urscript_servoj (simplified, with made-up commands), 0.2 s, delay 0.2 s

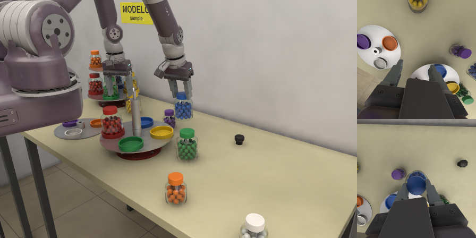R joints -25 46 23 74 1 20 -2, 544 34 165, 26 12 -96, 45 -89 1, 46. L joints 5 31 23 116 -15 8 53, 386 223 158, 5 4 -100, 68 -74 1, 69. Torso joints 836. Base. Camera -46 -817 493, 52 77 -38, 83 -56 -2
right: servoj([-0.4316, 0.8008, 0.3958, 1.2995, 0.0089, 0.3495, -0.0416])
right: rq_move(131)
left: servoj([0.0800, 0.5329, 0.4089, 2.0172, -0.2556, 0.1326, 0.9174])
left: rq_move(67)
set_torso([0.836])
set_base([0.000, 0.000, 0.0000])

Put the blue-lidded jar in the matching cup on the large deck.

right: servoj([-0.5967, 0.5969, 0.4842, 1.5217, 0.0274, 0.2498, -0.0567])
right: rq_move(157)
left: servoj([0.2777, 0.7495, 0.2608, 1.8239, -0.1391, 0.1879, 0.4026])
set_base([0.000, 0.000, -0.0001])
